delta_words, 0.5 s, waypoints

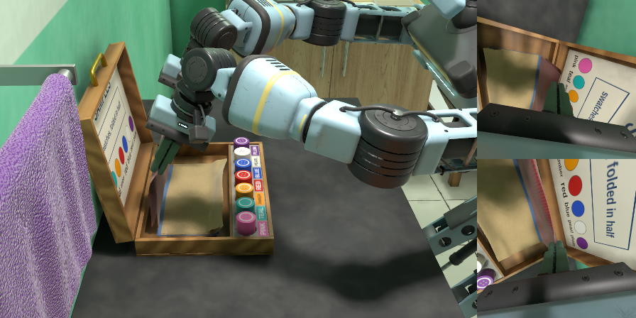R -145 530 1025, -47 88 -1, -88 -47 -2, 2. L -143 532 839, -46 89 -1, -89 -46 -3, 2. Base. Camera 680, 0 53 85, 100 0 0

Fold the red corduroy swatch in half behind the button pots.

R right 22 down 31 away 1 tipright 3 close 1 L right 22 down 31 tipright 4 close 2
